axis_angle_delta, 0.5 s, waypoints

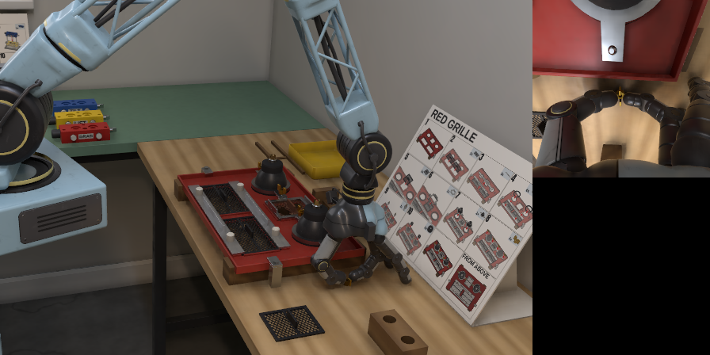R 592 -293 -24, 0 0 -100, 95 -30 0, 7, tips 0 -18 159, 30 112 167, 0 13 161, -30 112 167. Camera -332 -1118 728, 59 70 -41, 78 -62 6

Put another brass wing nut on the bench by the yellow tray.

position: 0.0 0.0 0.0; rotation: 0.23 0.95 0.21 0.1; gripper: 2.1; thumb: 0.0 -0.6 -0.1; index: 0.0 0.8 -0.6; middle: 0.0 0.8 0.0; ring: 0.0 0.8 -0.6
